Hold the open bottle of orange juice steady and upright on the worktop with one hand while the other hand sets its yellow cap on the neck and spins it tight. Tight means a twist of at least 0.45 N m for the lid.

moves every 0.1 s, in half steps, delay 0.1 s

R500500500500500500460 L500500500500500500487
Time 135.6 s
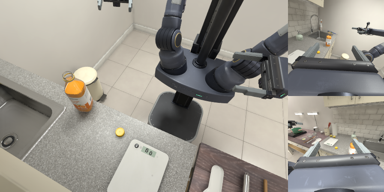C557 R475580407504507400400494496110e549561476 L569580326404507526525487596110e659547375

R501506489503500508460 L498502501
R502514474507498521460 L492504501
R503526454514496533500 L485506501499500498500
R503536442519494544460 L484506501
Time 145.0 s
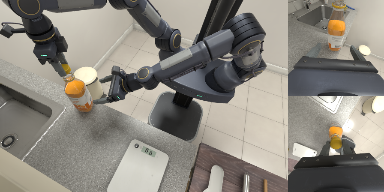C557 R434602344500600500484500599040e487562399 L456633342412547507507500600097e576567350

L498500501
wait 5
R504498501 L504498501
hold
R504496501
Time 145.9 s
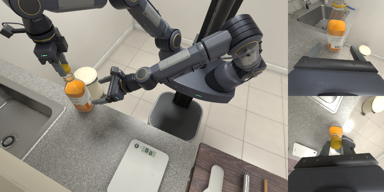C557 R434602344500600500484500599040e487562399 L455633342412547507507500600097e575568350

L504498501
hold
L501498502
L490504501
L477514501
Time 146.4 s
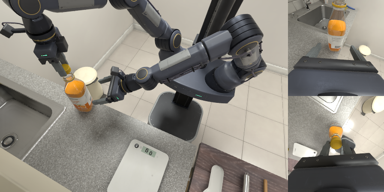C557 R434602344500600500484500599040e487562399 L455633342412547507507500600097e574568350

L463522502
L453524504
L446526504
L446528504498500501500
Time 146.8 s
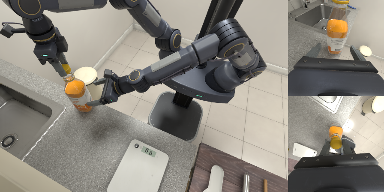C557 R434602344500600500484500599040e487562399 L444639343412547507507500600097e565576355

L450526502
L455522505500500500500
L465516503
L472514505
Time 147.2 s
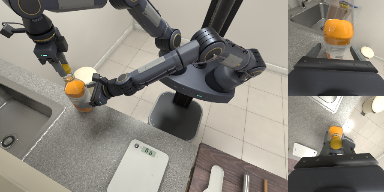C557 R434602344500600500484500599040e487562399 L435644343412547507508500600097e556587360

L480510503
L486506503
L496502499
hold
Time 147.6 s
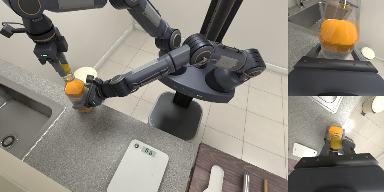C557 R434602344500600500484500599040e487562399 L431646344412547507507500600097e553592362

hold
L503498501500500500460
L503498501500500500460
L503498503500500500460
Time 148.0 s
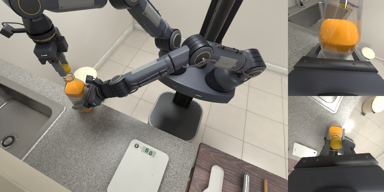C557 R434602344500600500484500599040e487562399 L430646343412547507507500600089e553593362

L504498501500500500460
L504498501498500501460
L504498501498500501490
L504498501500500500490
